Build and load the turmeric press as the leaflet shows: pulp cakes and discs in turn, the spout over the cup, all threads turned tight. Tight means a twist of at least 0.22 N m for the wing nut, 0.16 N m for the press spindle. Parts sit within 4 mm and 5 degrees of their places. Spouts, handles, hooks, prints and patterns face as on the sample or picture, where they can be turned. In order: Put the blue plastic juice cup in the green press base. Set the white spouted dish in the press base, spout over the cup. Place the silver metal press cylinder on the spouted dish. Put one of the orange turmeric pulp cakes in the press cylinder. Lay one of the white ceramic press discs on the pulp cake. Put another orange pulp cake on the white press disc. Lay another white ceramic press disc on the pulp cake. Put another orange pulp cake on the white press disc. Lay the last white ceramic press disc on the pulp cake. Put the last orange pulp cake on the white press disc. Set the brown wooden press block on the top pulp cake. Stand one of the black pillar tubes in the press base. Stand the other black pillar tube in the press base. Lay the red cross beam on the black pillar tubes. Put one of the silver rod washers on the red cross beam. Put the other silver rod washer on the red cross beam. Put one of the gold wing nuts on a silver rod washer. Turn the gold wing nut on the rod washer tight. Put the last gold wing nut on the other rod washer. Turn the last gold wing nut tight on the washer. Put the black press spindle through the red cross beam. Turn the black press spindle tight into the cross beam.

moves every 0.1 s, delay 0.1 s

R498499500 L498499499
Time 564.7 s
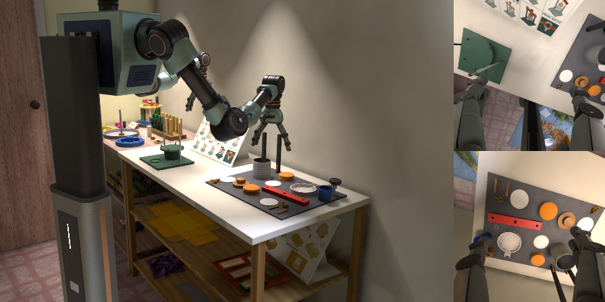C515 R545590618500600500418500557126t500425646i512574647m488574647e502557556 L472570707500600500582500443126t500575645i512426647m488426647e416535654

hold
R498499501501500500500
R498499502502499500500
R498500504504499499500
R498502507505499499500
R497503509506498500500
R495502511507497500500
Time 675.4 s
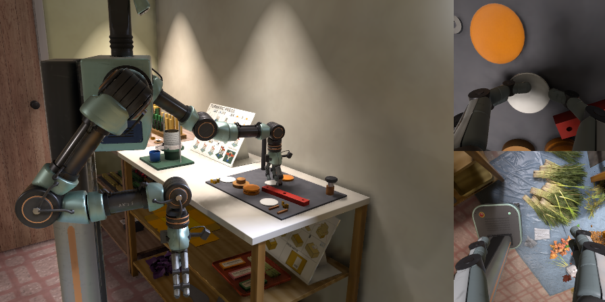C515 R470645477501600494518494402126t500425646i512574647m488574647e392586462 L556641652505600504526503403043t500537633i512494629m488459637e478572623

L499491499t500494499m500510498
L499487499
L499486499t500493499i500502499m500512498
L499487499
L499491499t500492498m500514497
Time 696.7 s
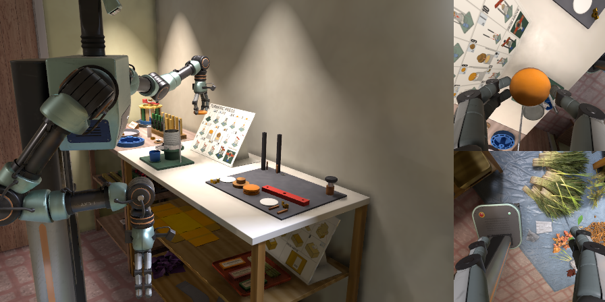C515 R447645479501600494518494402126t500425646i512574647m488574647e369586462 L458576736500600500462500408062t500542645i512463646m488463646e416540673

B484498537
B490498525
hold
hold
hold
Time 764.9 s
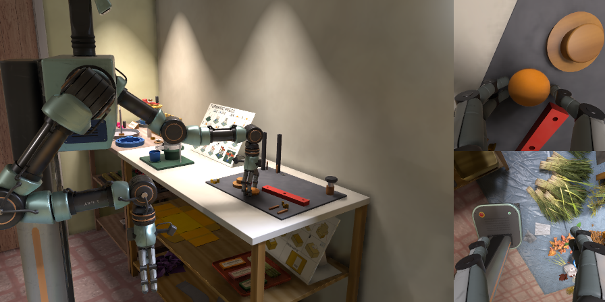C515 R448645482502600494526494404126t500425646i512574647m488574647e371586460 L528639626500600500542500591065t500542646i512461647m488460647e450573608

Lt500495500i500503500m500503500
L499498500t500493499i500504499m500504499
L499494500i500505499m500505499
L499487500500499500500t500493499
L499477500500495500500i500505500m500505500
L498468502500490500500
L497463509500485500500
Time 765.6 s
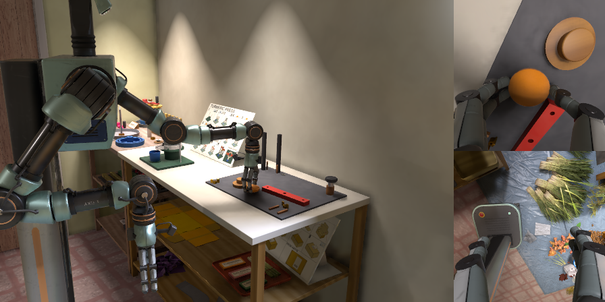C515 R448645482502600494526494404126t500425646i512574647m488574647e371586460 L528632626500600500538500593063t500541645i512461646m488461647e450574608

L495464519499483500500
L492470530499482500500
L489477540500481500500
L487481545500481500500
L486482546500481500500
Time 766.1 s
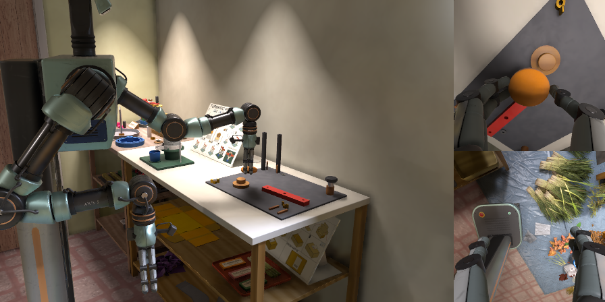C515 R448645482502600494526494404126t500425646i512574647m488574647e371586460 L524617641500600500506500600063t500540645i512461647m488461647e449571619

L485483544500482500500
L484483544500481500500
L483482542500481500500
L482482542501481500500
L480482541501481500500
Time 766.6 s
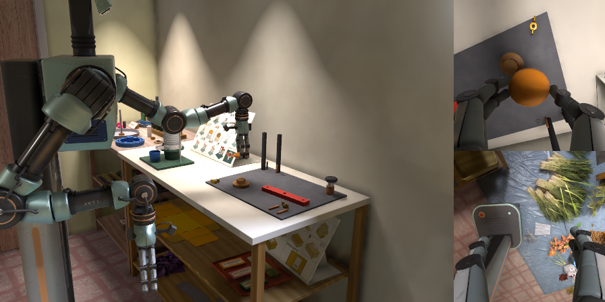C515 R448645482502600494526494404126t500425646i512574647m488574647e371586460 L518609662500600499475501597063t500540645i512461647m488461647e446567631

L480483540500481500500
L479482538500482500500
L478483537500482500500
L476482537500481500500
L475482535500481500500
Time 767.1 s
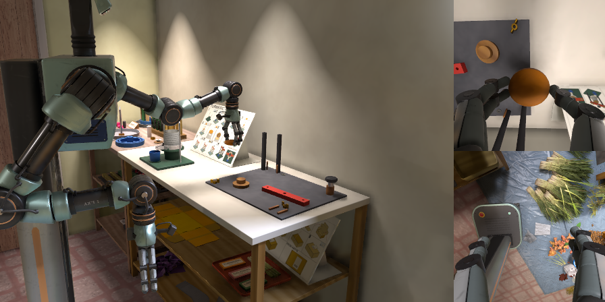C515 R447645482502600494526494404126t500425646i512574647m488574647e371586460 L506600686500600500440500580063t500540645i512461647m488461647e439559646

L474482534500481500500
L473483533501482500500
L472482532501482500500
L470482531500481500500
L469482530500481500500
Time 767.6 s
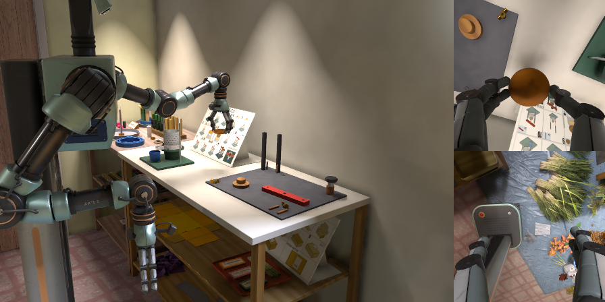C515 R447645482502600494526494404126t500425646i512574647m488574647e371586460 L492591705501600500416500555063t500540645i512461647m488461647e432553656

L468483529500481500500
L468483528500482500500
L466481528500481500500
L466482526500482501500
L465484525500482500500
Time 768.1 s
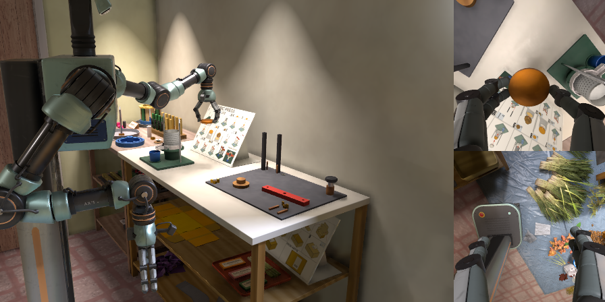C515 R447645482502600494526494404126t500425646i512574647m488574647e371586460 L475582721501600500402501522063t500540645i512461647m488461647e424545664

L463487524501482500500
L461490524501481500500
L458496524500481500500
L459503521500482500500
L458511519500481501500
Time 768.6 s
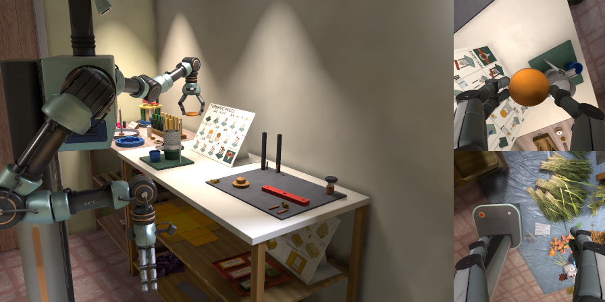C515 R447645482502600494526494404126t500425646i512574647m488574647e371586460 L454578735501600500401501487063t500540645i512461647m488461647e412540670

L460517517500481500500
L461523516500481500500
L465525513501482500500
L472526510501483500500
L480524507500486500500
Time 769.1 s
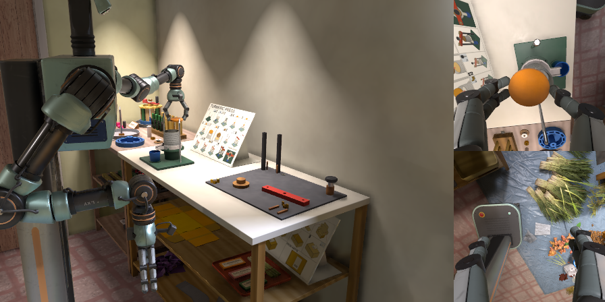C515 R447645482502600494526494404126t500425646i512574647m488574647e371586460 L434590744500600500411500454063t500540645i512461647m488461647e400542673

L490518503500490500500
L497510500501495500500
L499504498501498500500
L499500499500499500500
L499499499
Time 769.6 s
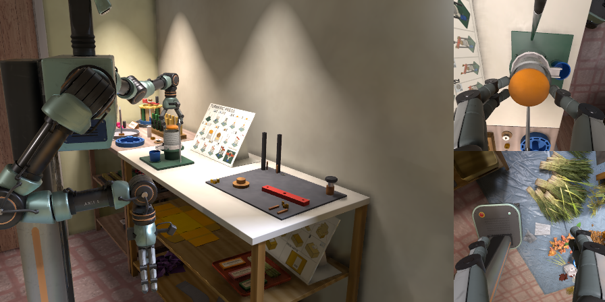C515 R447645482502600494526494404126t500425646i512574647m488574647e371586460 L431598746500600500418500443063t500540645i512461647m488461647e400543672

hold
hold
hold
hold
L500498497
L500498496
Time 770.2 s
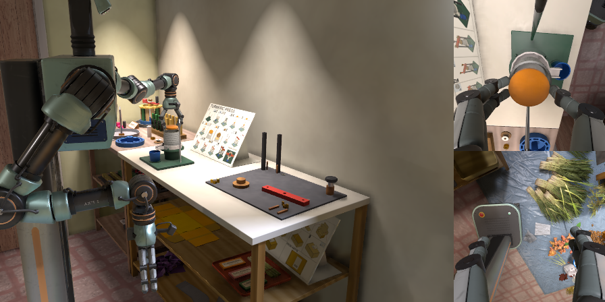C515 R447645482502600494526494404126t500425646i512574647m488574647e371586460 L431598746500600500418500443063t500540645i512461647m488461647e400543672

hold
hold
hold
L499501498
L498505497500499500500
L498506498
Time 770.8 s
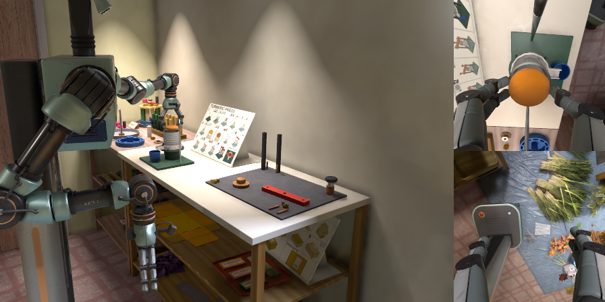C515 R447645482502600494526494404126t500425646i512574647m488574647e371586460 L431598745500600500418500443063t500540645i512461647m488461647e399544672

L499505499
hold
L500500498
hold
hold
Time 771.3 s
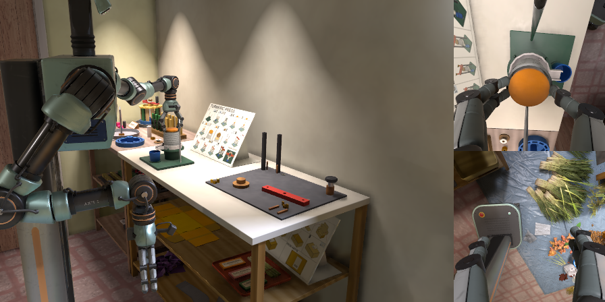C515 R447645482502600494526494404126t500425646i512574647m488574647e371586460 L431601745500600500418500442063t500540645i512461647m488461647e399545672

Lt500497500i500503500m500503500
Lt500501500i500501500m500501500
Lt500502500i500498500m500498500
Lt500502500i500497500m500497500
Lt500503500i500495500m500495500
hold
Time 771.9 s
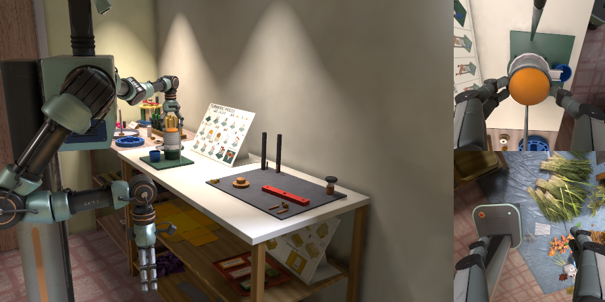C515 R447645482502600494526494404126t500425646i512574647m488574647e371586460 L431601745500600500418500442068t500543645i512459647m488458647e399545672

hold
hold
L499496498
L499492498
L499485499
L499478499
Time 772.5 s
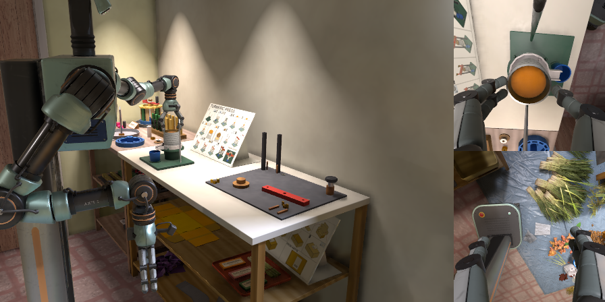C515 R447645482502600494526494404126t500425646i512574647m488574647e371586460 L431599745500600500418500442072t500545645i512456647m488456647e399544672

L499477499
L499483498
L500489498
hold
L499498499
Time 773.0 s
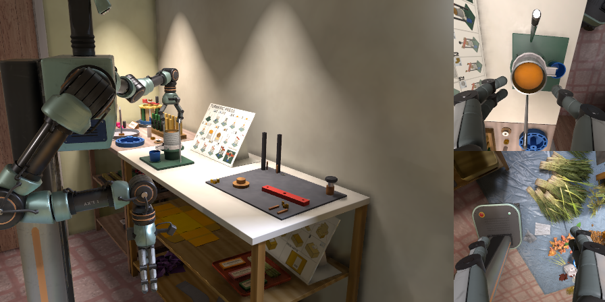C515 R447645482502600494526494404126t500425646i512574647m488574647e371586460 L431591745500600500418500442072t500545645i512456647m488456647e398542673

hold
hold
L500503498t500508500i500491500m500492500
L500508499t500512500i500488500m500488500
L500516499
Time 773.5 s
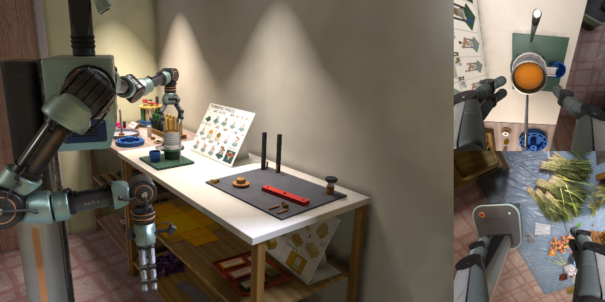C515 R447645482502600494526494404126t500425646i512574647m488574647e371586460 L431593745500600500418500442085t500551646i512450647m488450647e399542673

L500521500501500501500
L499522500
L499519499
L499515498i500499500
L500510499
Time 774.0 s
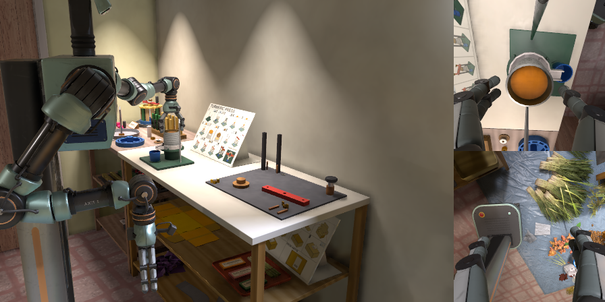C515 R447645482502600494526494404126t500425646i512574647m488574647e371586460 L431604745499600500418500442095t500557645i512445647m488445647e400545672

L499505499
hold
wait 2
Lt500495500i500504500m500504500
hold
Lt500495500i500504500m500504500
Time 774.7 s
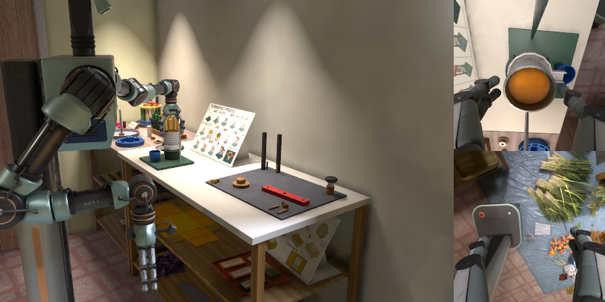C515 R447645482502600494526494404126t500425646i512574647m488574647e371586460 L431605746499600500418500442094t500556645i512445647m488445647e401546672

Li500505500m500504500
Lm500504500
Lt500498500i500505500m500504500
Lt500497500i500505500m500504500
Lt500497500i500505500m500505500
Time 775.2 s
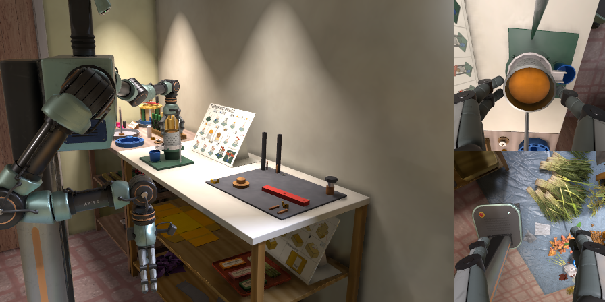C515 R447645482502600494526494404126t500425646i512574647m488574647e371586460 L431605746499600500418500442083t500551645i512451647m488451647e401546672

Lt500497500i500505500
Lt500497500i500500499m500505500
Lt500499500i500501500m500501500
Lt500496500i500504500m500503500
Lt500492500i500507500m500506500
Lt500491500i500507500
Lt500490500i500509500m500508500
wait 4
L498499498
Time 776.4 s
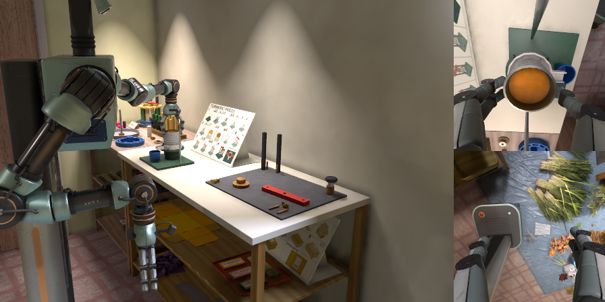C515 R447645482502600494526494404126t500425646i512574647m488574647e371586460 L431605746499600500418500442075t500548646i512456647m488456647e401546672

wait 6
Lt500495500i500504500m500504500
Lt500501500i500501500m500501500
Lt500502500i500499500m500498500
Lt500503500i500497500m500497500
Lt500504500i500496500m500496500
Lt500507500i500491500m500492500
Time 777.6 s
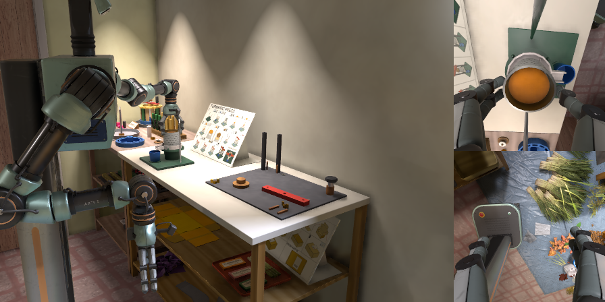C515 R447645482502600494526494404126t500425646i512574647m488574647e371586460 L431605745499600500418500442082t500551646i512452647m488452647e400546672

Li500491500m500492500
Lt500504500i500494500
hold
hold
L499498498
hold
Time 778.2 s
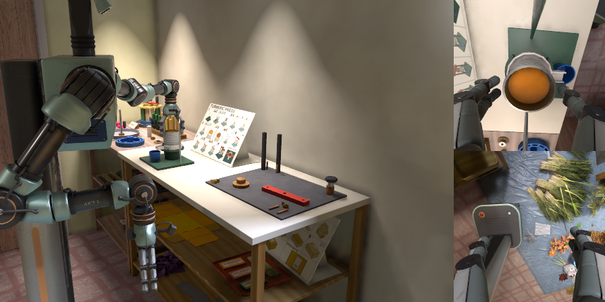C515 R447645482502600494526494404126t500425646i512574647m488574647e371586460 L431605745499600500418500442095t500557646i512445647m488445647e400546672

L499496499
L499492499
L499486498
L499478498
L499477498
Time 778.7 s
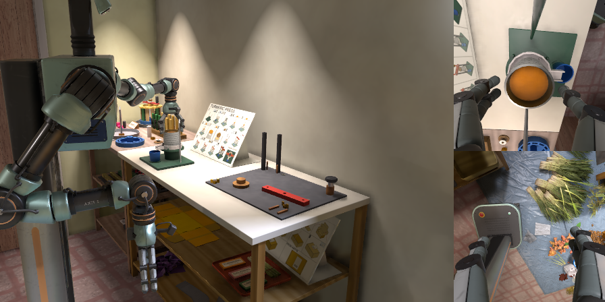C515 R447645482502600494526494404126t500425646i512574647m488574647e371586460 L431601745499600501418500442095t500557646i512445647m488445647e399545672

L499483498
L500490499
L500494499
hold
hold
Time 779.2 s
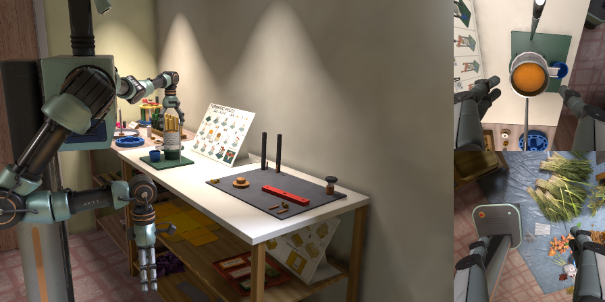C515 R447645482502600494526494404126t500425646i512574647m488574647e371586460 L431595745500600500418500442095t500557646i512445647m488445647e399543673

hold
L502499495500499500500t500490500i500508500m500507500
L505499489500497500500t500486500i500511500m500511500
L511499481500494500500t500488500i500511500m500511500
L516500472500491499500i500511500m500511500
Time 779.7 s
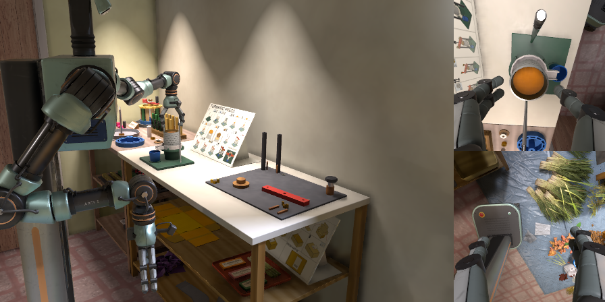C515 R447645482502600494526494404126t500425646i512574647m488574647e371586460 L433595742499600501421500438074t500545646i512454647m488454647e394546672

L522502463500487499500i500512500m500511500
L526504456500485500500t500497500i500511500m500511500
L529507454499484500500t500495500i500505500m500505500
L531511454499484499500t500499500i500501500m500501500
L532513456499484499500t500493499i500506499m500506499
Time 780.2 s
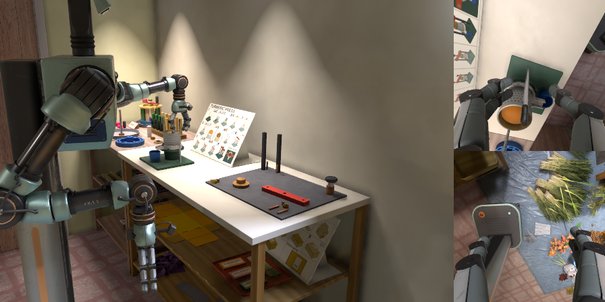C515 R447645482502600494526494404126t500425646i512574647m488574647e371586460 L447599720499600501440500420058t500540646i512465647m488465647e385550671

L532513457500484499500t500497500i500502500m500502500
L532512459500484499500t500495500i500501500
L533512459500484500500t500495499i500503499m500503499
L533512459500484500500t500498500i500499500m500499500
L535513458500483500500t500499500m500499500
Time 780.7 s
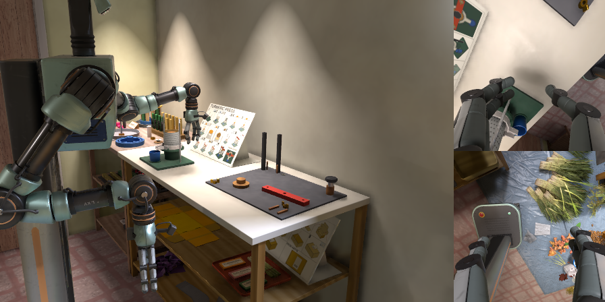C515 R447645482502600494526494404126t500425646i512574647m488574647e371586460 L465607698500600500466500406048t500534645i512469646m488469646e395565664

L535513460500484500500
L535512461500484499500
L535512461500484499500
L535512462500484500500
L536513462500484500500
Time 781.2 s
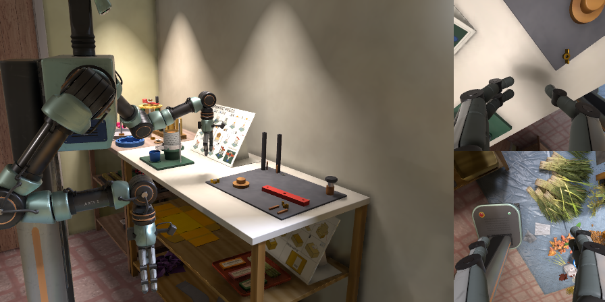C515 R447645482502600494526494404126t500425646i512574647m488574647e371586460 L484614677500600500496500400050t500534645i512467647m488467647e414579648

L538513461500484500500
L538512463500484500500
L538512464500485499500
L538512465501485499500
L536512468501485500500
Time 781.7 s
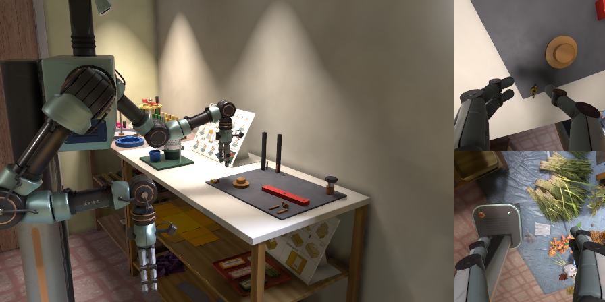C515 R448645482502600494526494404126t500425646i512574647m488574647e371586460 L505622657500600500525500403050t500534645i512467647m488467647e432582630

L533510471500486500500
L527508476500489499500
L517505485500493499500
L510503491500496499500
L504501496
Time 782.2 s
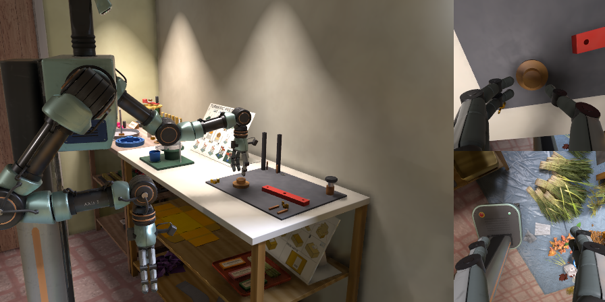C515 R448645482502600494526494404126t500425646i512574647m488574647e371586460 L517626646500600500542500409050t500534645i512467647m488467647e443577621

hold
hold
L499499499500500500500
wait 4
L499499501
hold
L499499501
